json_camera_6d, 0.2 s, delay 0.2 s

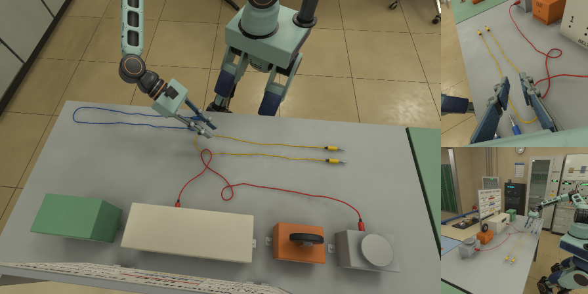R -39 -58 762, 74 56 38, -42 82 -40, 25. Camera 754, -3 -44 -90
{"arm": {"position": [-0.039, -0.058, 0.762], "rotation": [0.529, -0.135, -0.838, -0.416, 0.819, -0.395], "gripper": 0.025}}

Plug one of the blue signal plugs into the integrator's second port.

{"arm": {"position": [-0.126, -0.084, 0.799], "rotation": [0.579, -0.250, -0.776, -0.185, 0.886, -0.424], "gripper": 0.025}}
